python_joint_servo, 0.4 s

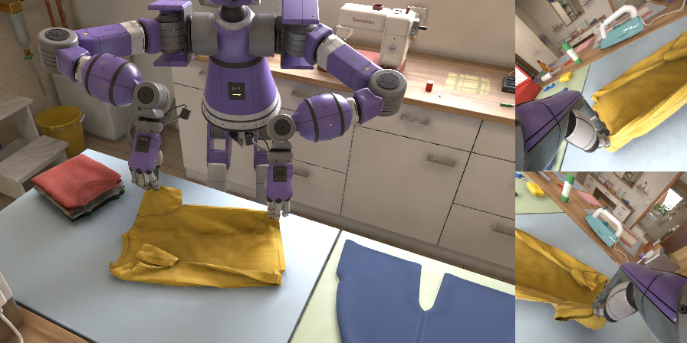R joints 120 54 -109 126 -124 76 -92, 455 -175 152, -10 0 -100, 98 -17 -10, 0, tips 15 43 124, 22 49 125, 2 49 126, -13 47 121. L joints 94 49 -96 123 36 -76 85, 458 128 71, -4 0 -100, -100 -4 4, 0, tips 15 -38 125, 22 -51 126, 7 -50 126, -13 -47 122. Torso joints 480. Base. Camera 1294 127 850, -79 -4 -61, -5 100 0
right.servo_j([2.087, 0.937, -1.894, 2.197, -2.157, 1.333, -1.602])
right.gripper.move(0.000)
right.move_thumb(0.015, 0.043, 0.124)
right.move_index(0.022, 0.049, 0.125)
right.move_middle(0.002, 0.049, 0.126)
right.move_ring(-0.013, 0.047, 0.121)
left.servo_j([1.634, 0.849, -1.669, 2.139, 0.633, -1.324, 1.489])
left.gripper.move(0.000)
left.move_thumb(0.015, -0.038, 0.125)
left.move_index(0.022, -0.051, 0.126)
left.move_middle(0.007, -0.050, 0.126)
left.move_ring(-0.013, -0.047, 0.122)
torso.move(0.480)
base.move(0.000, 0.000, 0.000)

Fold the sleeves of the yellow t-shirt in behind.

right.servo_j([2.069, 0.874, -1.906, 1.938, -2.047, 1.128, -1.902])
right.move_thumb(0.021, 0.079, 0.104)
right.move_index(0.018, 0.025, 0.113)
right.move_middle(0.006, 0.037, 0.119)
right.move_ring(-0.013, 0.048, 0.122)
left.servo_j([1.644, 0.783, -1.642, 1.999, 0.734, -1.324, 1.451])
left.move_thumb(0.021, -0.078, 0.103)
left.move_index(0.018, -0.026, 0.113)
left.move_middle(0.005, -0.037, 0.118)
